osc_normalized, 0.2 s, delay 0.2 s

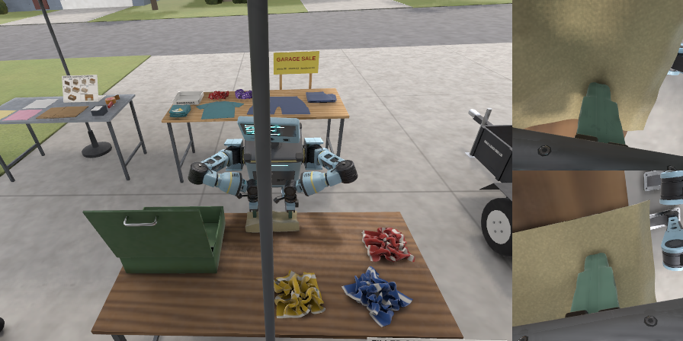R 352 -114 13, 1 1 -100, -100 -2 -1, 0. L 359 96 13, 1 1 -100, -100 1 -1, 0. Base. Camera 1729 17 1265, -83 -6 -56, -5 100 -5

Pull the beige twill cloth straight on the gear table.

[0.000, 0.000, 0.000, 0.000, 0.000, 0.000, 1.00, 0.000, 0.000, 0.000, 0.000, 0.000, 0.000, 1.00, 0.000, 0.000, 0.000]
